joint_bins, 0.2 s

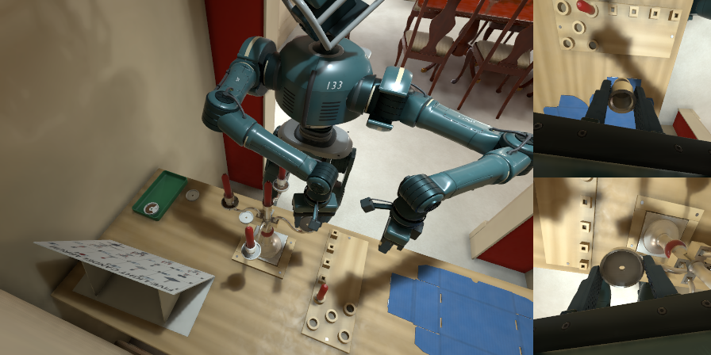R joints 99 -8 -105 81 -78 77 59, 391 116 238, 0 -4 -100, 46 -89 3, 55. L joints 101 70 -97 114 -85 92 129, 401 320 302, 0 0 -100, -100 10 0, 30. Torso joints 441. Base. Camera 840 176 961, -59 -26 -77, -41 91 1

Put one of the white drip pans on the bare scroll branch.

127 127 127 125 127 128 127 113 128 128 128 128 128 128 128 49 128 128 128 128
